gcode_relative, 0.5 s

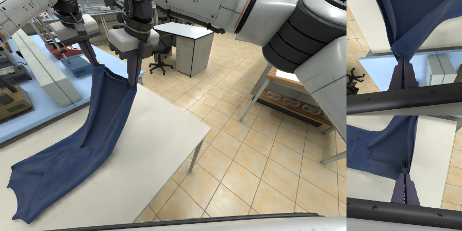R 536 123 1103, 17 33 -93, 76 -64 -9, 3. L 700 327 1104, 34 20 -92, -70 71 -10, 3. Base. Head -3 48. Camera 149 -5 1333, 67 -4 -74, -5 -100 0

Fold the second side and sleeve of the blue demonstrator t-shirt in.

T1 G91 G1 X18.6 Y-19.0 Z-1.8 A0.1 B-2.7 C-0.8 S4.1
T2 G91 G1 X17.6 Y-18.4 Z-1.3 A-1.0 B-4.3 C-1.5 S3.1
